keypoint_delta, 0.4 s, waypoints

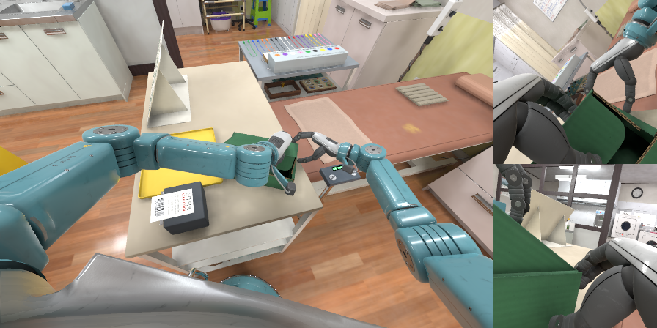R 184 506 423, -72 69 8, -36 -47 80, 50, tips 15 14 124, 21 79 125, 4 79 125. L 100 431 345, 13 94 33, -47 35 -81, 56, tips 15 -11 124, 21 -83 125, 4 -81 125. Base. Head 12 54. Camera 553, 0 81 59, 100 0 0

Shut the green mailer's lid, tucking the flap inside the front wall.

R500500500498498503501502496t500500500i500498500m500500500 L499514492506494513492504489t499493500i500505500m500500500 B500500500
